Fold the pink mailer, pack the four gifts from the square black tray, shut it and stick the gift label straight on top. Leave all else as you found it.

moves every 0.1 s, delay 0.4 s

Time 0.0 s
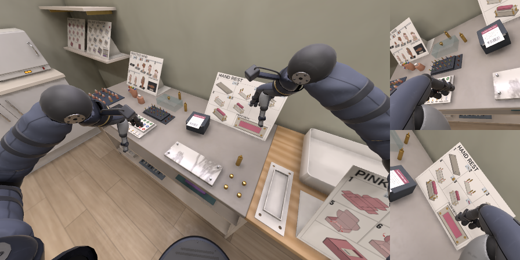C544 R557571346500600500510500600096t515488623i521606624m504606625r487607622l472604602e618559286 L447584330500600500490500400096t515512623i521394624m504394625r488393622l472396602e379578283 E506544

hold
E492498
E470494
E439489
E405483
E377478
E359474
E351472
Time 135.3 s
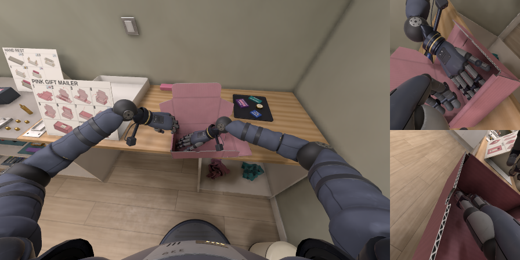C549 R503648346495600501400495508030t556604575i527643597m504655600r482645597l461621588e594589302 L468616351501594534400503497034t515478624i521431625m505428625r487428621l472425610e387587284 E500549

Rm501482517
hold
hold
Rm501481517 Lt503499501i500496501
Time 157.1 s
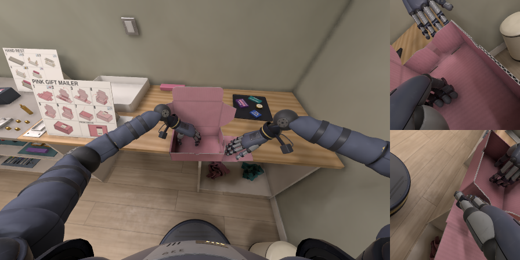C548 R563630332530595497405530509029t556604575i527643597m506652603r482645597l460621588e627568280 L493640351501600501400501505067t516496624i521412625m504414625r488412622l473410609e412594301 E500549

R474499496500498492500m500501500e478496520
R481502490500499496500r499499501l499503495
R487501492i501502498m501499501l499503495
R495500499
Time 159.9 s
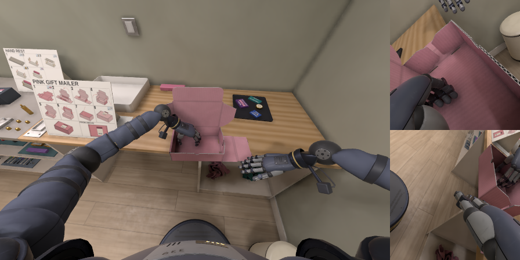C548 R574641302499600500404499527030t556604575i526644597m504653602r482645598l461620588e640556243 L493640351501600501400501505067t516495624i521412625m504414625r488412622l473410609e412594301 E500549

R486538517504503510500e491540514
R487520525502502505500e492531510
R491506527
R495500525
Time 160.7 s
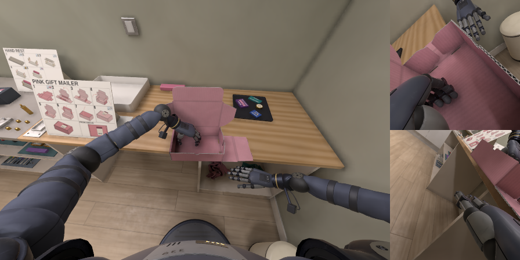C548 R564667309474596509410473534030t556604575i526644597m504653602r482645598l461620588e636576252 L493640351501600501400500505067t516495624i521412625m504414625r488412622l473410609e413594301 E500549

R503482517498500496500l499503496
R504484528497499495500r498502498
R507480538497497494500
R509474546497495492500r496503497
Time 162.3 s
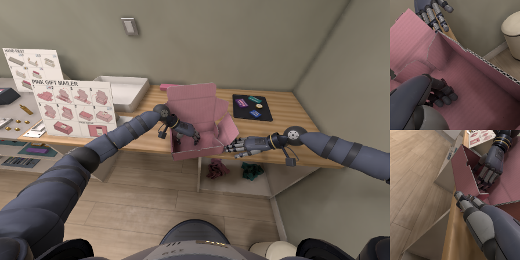C548 R562638329490599502404490526030t556604575i526644597m504653602r477639604l461621588e634567265 L492640352501600501400501504068t516498624i519416625m504416625r488412622l473410609e412594301 E500549

R531484482501496504500m500497502r506503495
R528480481501495505500m503498502r504502498 L499518497
R519484487500496504500r500498506
R508494495m503499501r498497508
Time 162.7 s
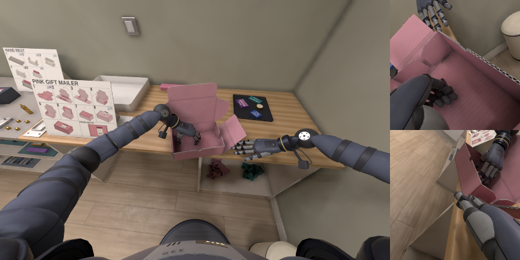C548 R575638326488599503404488524031t556604575i526644597m501656599r481648589l461621588e637564257 L493640352501600501400501504068t516498624i519415625m504415625r488412622l473410609e412594301 E500549

hold
R500502503r499497505
Rr499497503l499503497 L498518496
Rt504498501i500498502m500500501
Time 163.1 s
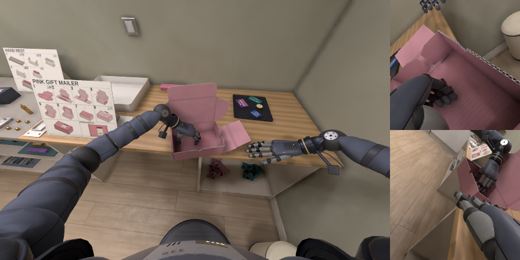C548 R583631320483598504403482519030t556604575i526644597m504654601r483649592l461621588e639559249 L493640352501600501400501504068t516498624i519415625m504415625r488412622l473410609e413594301 E500549

Rt520479513i498489511m500493508r500497504l500502498
Rt520449532i497481518m499481516r502489511l502497504
Rt496422545i496473521m499465520r504477518l505493508
Rt452409538i496474516m499465515r504475517l509486514
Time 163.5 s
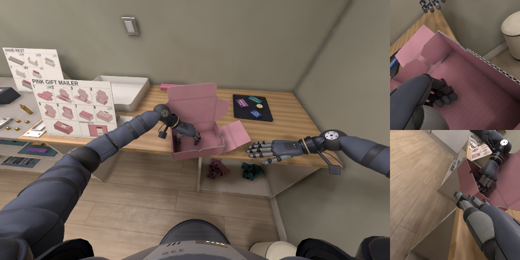C548 R583631320483598503403483519030t556603575i526643598m505653602r482645597l460623585e639559249 L493640352501600501400501504068t516498624i520415625m504415625r488412622l473410609e412594301 E500549

Rt442430519i498481510m500476508r503478512l509485513
Rt457461503m500487502r502483507
Rt481484497i500498501l503494504
Rt493499499i500499500m500496500r500494502
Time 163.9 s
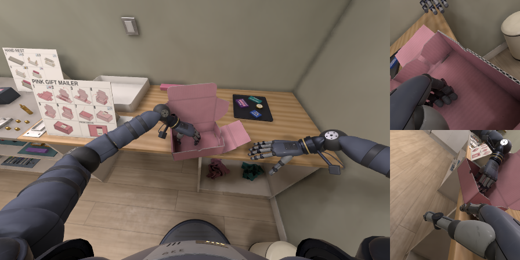C548 R583631320483598503403483519074t560528621i522615620m504620623r486624614l465616593e639559249 L493640352501600501400501504068t516498624i519415625m504415625r488412622l473410609e412594301 E500549

R500501514502499503500t497510500i500491501m500490500r500489501l502493504
R500501533504498506500t499514500i500487501m500487500r500488500l501491505
R500502550506497509500t499513500i500486501m500488500r500489500
R500503561508496510500t500505500i500489500m500488500r500489500l500493503e485523542 L499518497
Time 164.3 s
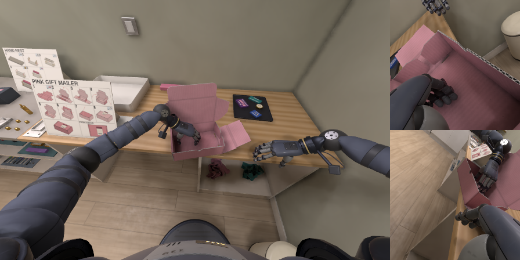C548 R583631320483598503403483519096t516490624i521606624m504607625r487607621l471605602e639559249 L493640352501600501400501504068t516498624i519415625m504415625r488412622l473410609e412594301 E500549

R500503564509495511500t500504500i500495500m500495500r500495500l500495502e479524547
R500502564510495512500i500497500m500495500r500496500
R498503557508495511500t500506500m500501500r500497500l500496501e466533548
R498504547506495510500t500510500i500496500m500499500e462531544
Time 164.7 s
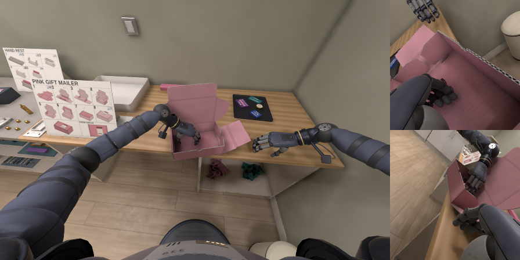C548 R582631338471595511405470512071t515505624i521589626m504592625r487593622l472595607e635567262 L493640352501600501400501504068t516498624i519415625m504415625r488412622l473410609e412594301 E500549

R491506530503495508500t499500500i500499500m500499500e467523534
R482509514501495506500t500497500m500498500e475519520
R474508503500494506500i500502500
R470506499500494507500
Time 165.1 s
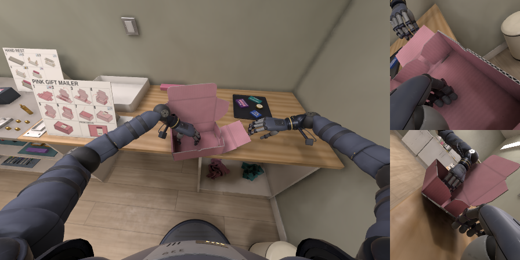C548 R581631362454587519412453500062t515510624i521586625m504588625r487588622l472589609e621580282 L493640352501600501400501504068t516498624i520415625m504415625r488412622l473410609e412594301 E500549

R465500498500492510500t500499500m501504501
R464492499499491512500i501504500m501505502e481515509
R467485500499491514500i500501500m502503501e477515511
R465487499499491516500m501502501e472515513
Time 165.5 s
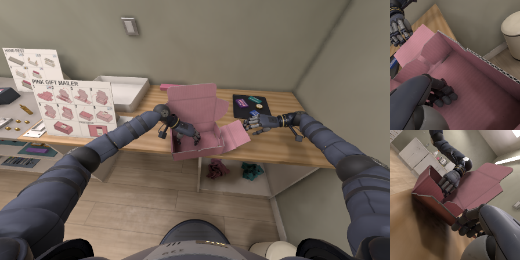C548 R572632365442580516418443493060t515508624i521584626m503582624r487587622l472589609e612587289 L492640352501600501400501504067t516499624i520416625m504416625r488412622l473410609e411594301 E500549

R460491499499491515500m501501500e471512514
R457493499498492513500e474510512
R459494499499493508500m500499499
R468493499500495502500
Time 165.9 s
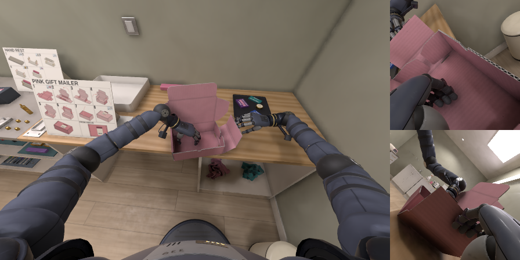C548 R557626363425566507434427483065t515507624i521587625m504588626r487587622l472589609e603593294 L493640352501600501400501504067t516498624i520415625m504415625r488412622l473410609e412594301 E500549

R475494498500497498500m499499500
R477497498500499496500
R479499499500501495500e502507494
R481500499500501494500
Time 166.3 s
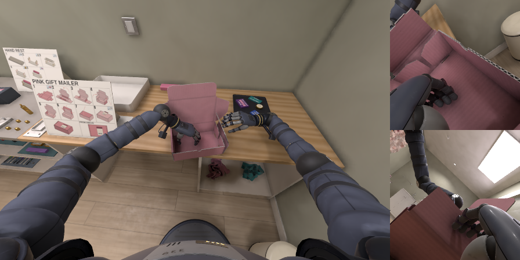C548 R540622362417556498446419478064t515507624i521586625m505587625r487587622l472589609e595596297 L493640352501600501400501504067t516498624i520415625m504415625r488412622l473410609e413594301 E500549

R484503499501502492500i500501500
R488507500501502491500
R492509500501502490500
R494510500502502488500
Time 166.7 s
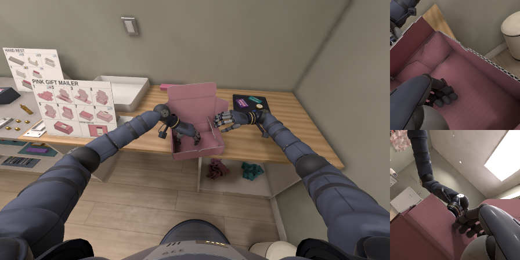C548 R531620360421562498440423477064t515507624i521586625m504587626r487587622l472589609e595598295 L493640352501600501400501504067t516498624i520415625m504415625r488412622l473410609e412594301 E500549

R495511500502503486500
R496511500502503485500
R498508501502502489500
Ri500499500
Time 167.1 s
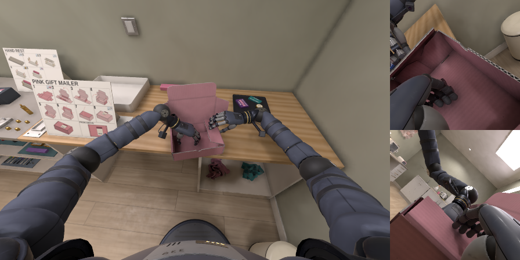C548 R528623360432573502428434477066t515506624i521588625m504587626r487587622l472589609e598597294 L493640352501600501400501504067t516498624i520415625m504415625r488412622l473410609e412594301 E500549

hold
Ri500498500
Rt500501500i500499500m500499500l500499500
R499504502502500498500t500506500m500495500r500495500l500494500
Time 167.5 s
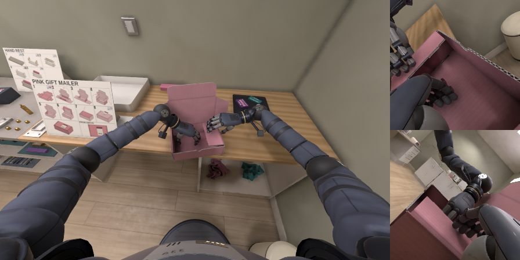C548 R527626359444582506419446478066t515507624i521588625m504587626r487587622l472589609e601595293 L493640352501600501400501504067t516498624i520415625m504415625r488412622l473410609e412594301 E500549

R499506501505501495500l500494500
R499508501508503492500t500501500m500500499r500495500
R498510501510503491500t500507500i500495500m500499499
R498510500511503491500i500493500m500498500r500498500
R499510500512503491500t501507500l500499500e512496492
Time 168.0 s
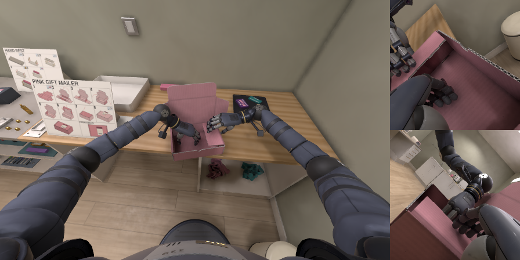C548 R527627359445583508418448477063t515509624i521587625m504585626r487584622l472585609e602595292 L493640352501600501400501504067t516498624i520415625m504415625r488412622l473410609e412594301 E500549

R499509501512503492500t501506500i500494500m500497500r500497500l500498500e512495493
R499509501511503493500t501506500i500495500m500497500r500497500l500497500
R501508501511504493500t501506500i500495500m500497500r500497500l500497500
R502508501511504493500m500497500r500497500l500497500
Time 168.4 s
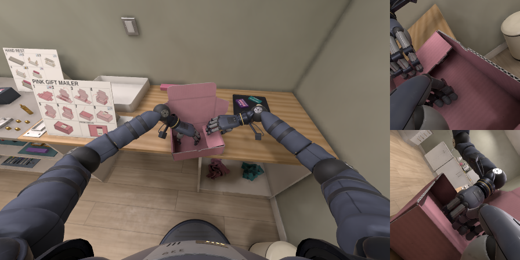C548 R527630359457587524411463474056t514513624i521584625m504583625r488581622l472582609e607594289 L493640352501600501400501504067t516498624i520415625m504415625r488412622l473410609e412594301 E500549

R502507502510503494500t501506500i500495500m500497500r500497500l500497500
R502506502509502495500i500495500m500497500r500497500l500497500
R502505502506502496500t500504500i500494500m500497500r500497500l501497500
Rt500504499i500494500m500497500r500497500l501497500
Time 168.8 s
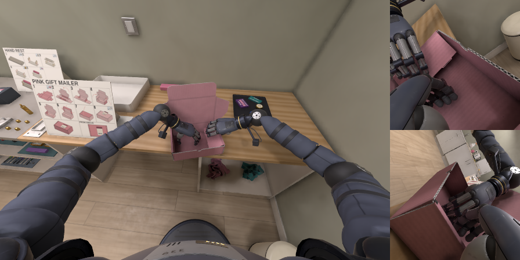C548 R528632359469586541406478474048t515517624i521580625m504580625r488577622l472579609e612592286 L493640352501600501400501504067t516498624i520415625m504415625r488412622l473410609e412594301 E500549

Rt500504499i500494500m500497500r500497500l500497500
R501502503500500500500t500506499i500493500m500497500r500497500l500497500
R501502503t500507499i500493499m500497500
Rt501509499i500492499m500497500r500498500l500498500
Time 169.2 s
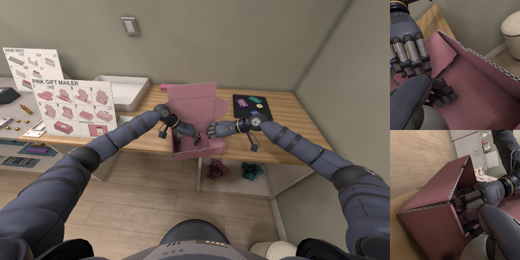C548 R528633359476582551404487475041t515521624i521577625m504576625r488574622l472575609e613592284 L493640352501600501400501504067t516498624i520415625m504415625r488412622l473410609e412594301 E500549

Rt501510498i500492498m500497499r500498500l500498500
R500502502501500499500t501511498i499491498m500497499r500498500l500498500
R501504502504501498500t501512497i499491498m500497499r500498500l500498500
R502505502507502496500t501513497
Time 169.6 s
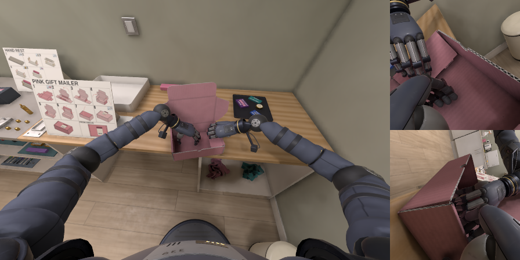C548 R529634359476582552404487475036t515523624i521575626m504572625r488570622l472572609e614592284 L493640352501600501400501504067t516498624i520415625m504415625r488412622l473410609e412594301 E500549

R503506502509503495500t501513497i500492499m500498500r500498500l500498500
R503506502510502494500t502512497i500492499m500498500
R503506501509502495500t502512498i500491499m500497500r500498500l500498500
R503504502508501496500t502512497i500491498m500496499r500498500l500498500
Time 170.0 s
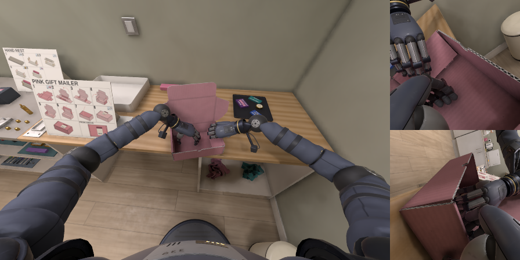C548 R529634360478580555404491475028t515527623i521571625m504569624r488568622l472570609e615592283 L493640352501600501400501504067t516498624i520415625m504415625r488412622l473410609e412594301 E500549

R504503503506501497500t502512496i500488497r500498500l500498500
R504502503505501497500t502514495i500486496m500495499r500497500l500497500
R504501503t502515495i500485496
R504500504502500499500t501515495i499484496
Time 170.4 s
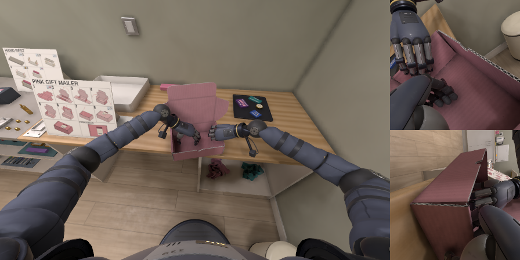C548 R531635360486573567402501478020t515533623i521569625m504566624r488566622l472568609e617592281 L493640352501600501400501504067t516498624i520415625m504415625r488412622l473410609e413594301 E500549

R504499504501500499500t501517494m500496499
R504498504i499483495m500495498
R504497504t501519493i500481495m501494498r500499500l500499500
R503496504t501519492i500480494m501493497
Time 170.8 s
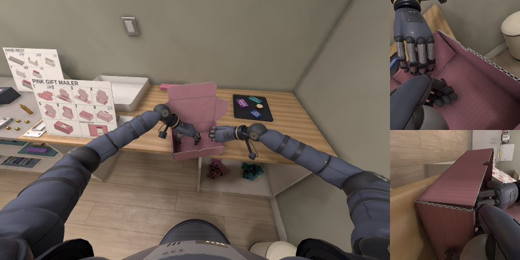C548 R531634360488569571402505478018t516534623i521569625m504564624r488563622l472565609e617592279 L493640352501600501400501504067t516498624i520415625m504415625r488412622l473410609e413594301 E500549

Rt501520492i499479494m501492498r500498500l500498500
Rt500522491i498478493
Rt500523490i498478493m500492497
Rt500525490i499477493m500491497r500499500l501499500
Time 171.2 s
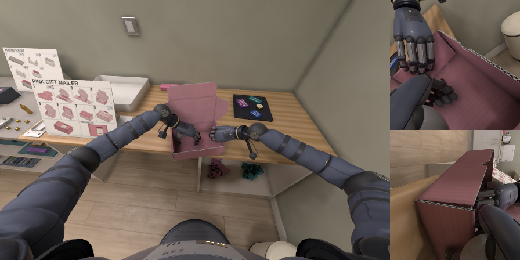C548 R532634360488569571403506478017t517535623i522569625m504564624r488562622l472564609e618591279 L493640351501600501400501504067t516497624i520415625m504415625r488412622l473410609e413594301 E500549

Rt500526489
Rt500527488i499477492m500491496
R503497504
R502496504t500530486i499475491m500489496r500498500l500498500
